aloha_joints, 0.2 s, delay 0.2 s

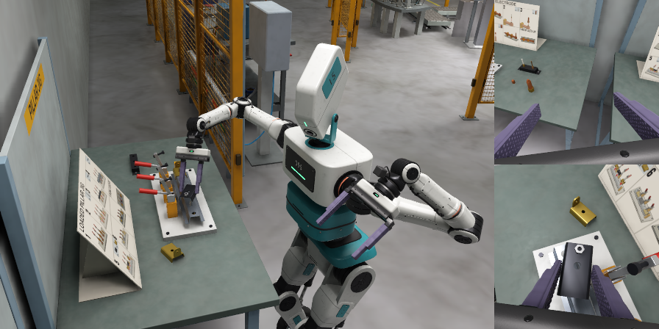R joints 111 77 -104 111 -71 65 -24, 472 -279 148, 29 43 -85, 82 -57 0, 52. L joints 99 133 -37 140 -61 80 33, 264 416 349, 80 5 -60, 20 -96 19, 128. Torso joints 344. Base. Camera 899 1220 1130, -36 -80 -49, -91 41 1
[1.730, 2.325, -0.648, 2.443, -1.073, 1.389, 0.584, 1.00, 1.932, 1.340, -1.814, 1.932, -1.242, 1.139, -0.412, 0.41, 0.344, 0.000, 0.000, 0.000]

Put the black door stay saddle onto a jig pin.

[1.729, 2.325, -0.647, 2.443, -1.074, 1.389, 0.585, 1.00, 1.847, 1.358, -1.763, 1.539, -1.008, 1.453, -1.204, 0.34, 0.344, 0.000, 0.000, 0.000]
